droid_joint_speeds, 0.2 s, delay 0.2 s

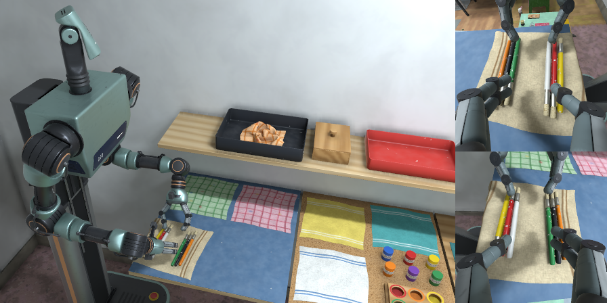R joints -25 -7 115 36 -87 -8, 304 -53 830, 10 67 -73, 99 0 14, 63, tips 0 -41 146, 12 40 147, -12 40 147. L joints -24 -5 115 38 -86 -6, 305 62 829, 10 -67 -73, -99 0 -13, 63, tips 0 41 146, 12 -40 146, -12 -39 147. Torso joints 781. Base. Camera 759 -1010 1975, -19 80 -56, 97 24 2

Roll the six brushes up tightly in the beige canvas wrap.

[0.21, 0.00, -0.15, -0.08, 0.00, 0.04, 0.40, 0.000, -0.009, 0.000, 0.000, 0.009, 0.000, 0.000, 0.009, 0.000, 0.24, -0.02, -0.20, -0.10, -0.03, 0.01, 0.40, 0.000, 0.016, 0.000, 0.000, -0.009, 0.000, 0.000, -0.013, 0.000, 0.000, 0.000, 0.000, 0.00]
